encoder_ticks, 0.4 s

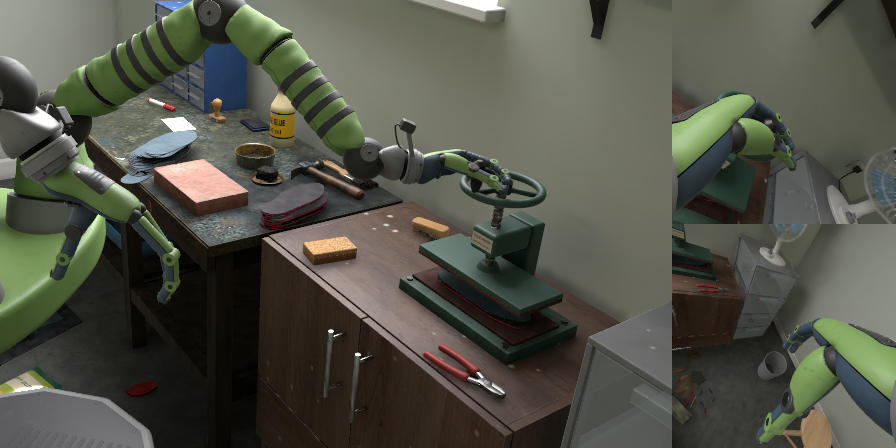R joints -29 -21 -30 127 -42 38 17, 448 -370 359, 0 0 -100, 100 0 0, 118, tips 15 -28 141, 23 110 144, 6 110 144. L joints -11 49 -7 84 -146 44 -135, 930 186 323, 91 -37 -17, -38 -93 0, 10, tips 15 -28 146, 23 -54 144, 6 -53 144. Torso joints 368. Camera 824 -1127 849, -13 89 -44, 98 17 7
1719,1814,1710,3495,1571,2477,2239,118,15,-28,141,23,110,144,6,110,144,1921,2610,1965,3004,390,2546,516,10,15,-28,146,23,-54,144,6,-53,144,368

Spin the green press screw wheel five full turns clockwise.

1719,1815,1710,3495,1571,2477,2240,118,15,-28,141,23,110,144,6,110,144,1940,2559,1961,3091,335,2569,566,10,15,-29,146,24,-54,144,6,-53,143,368
